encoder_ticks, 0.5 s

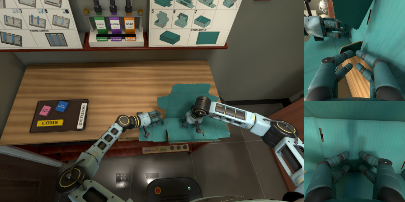R joints 65 18 -84 84 -114 86 153, 467 -32 796, 0 -1 -100, -3 100 -1, 20, tips 19 -19 130, 19 17 129, -19 18 130, -19 -19 130. L joints 41 58 -70 90 140 -37 -93, 495 138 823, 27 -86 -44, -13 42 -90, 4, tips 18 10 131, 19 -10 131, -19 -12 131, -19 11 131. Torso joints 677. Base. Camera 170 249 1637, 47 -9 -88, -7 -100 6
2782,2256,1096,3000,749,3022,3790,20,19,-19,130,19,17,129,-19,18,130,-19,-19,130,2516,2706,1252,3072,3641,1632,991,4,18,10,131,19,-10,131,-19,-12,131,-19,11,131,677,0,0,2048

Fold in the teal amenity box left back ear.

2776,2257,1094,2994,748,3014,3783,28,19,-22,131,19,22,131,-19,21,131,-19,-21,131,2668,2617,1138,3052,3487,1576,1148,5,18,11,131,19,-12,131,-19,-12,131,-19,11,131,676,0,0,2048
